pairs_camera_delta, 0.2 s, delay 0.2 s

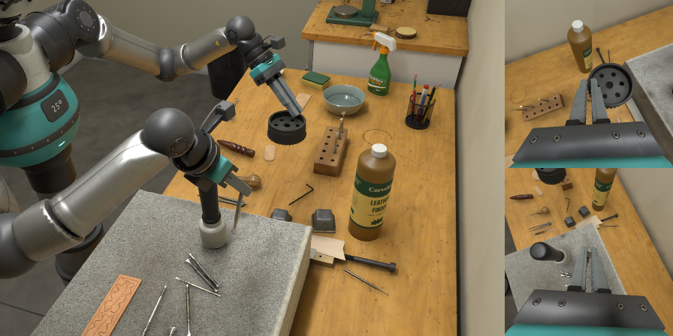R -18 35 832, 42 37 83, 70 45 -56, 7. L 104 -139 1119, 58 80 14, -59 53 -61, 7. Camera 929, -3 -77 -64

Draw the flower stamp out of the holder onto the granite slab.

R: position x=-23 y=+101 z=-15 rotation rx=-3.4 ry=-1.2 rz=+3.7 grip=-2 | L: position x=+0 y=+0 z=+0 rotation rx=-0.1 ry=+0.0 rz=+0.0 grip=-7
